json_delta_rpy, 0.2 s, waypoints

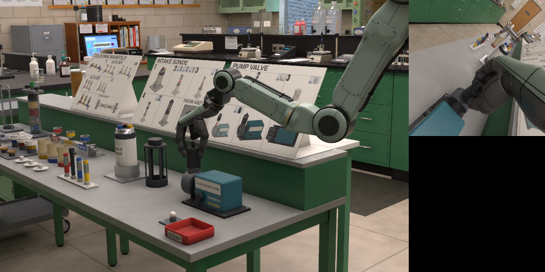R 700 100 159, 0 -1 -100, 100 7 0, 36, tips 20 28 149, 30 82 150, 7 83 150, -13 51 68. Base. Camera -402 1423 578, 61 -76 -21, -78 -62 -2

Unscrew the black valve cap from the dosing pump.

{"arm": {"position": {"x": 0.0, "y": -1.2, "z": 0.8}, "rotation": {"roll": 0.4, "pitch": 0.3, "yaw": 16.5}, "grip": 0.18, "thumb": {"thumb_x": 1.2, "thumb_y": 31.3, "thumb_z": -9.2}, "index": {"index_x": -1.8, "index_y": -15.7, "index_z": -4.0}, "middle": {"middle_x": -0.3, "middle_y": -15.5, "middle_z": -5.2}, "ring": {"ring_x": 0.0, "ring_y": 0.1, "ring_z": 0.0}}}
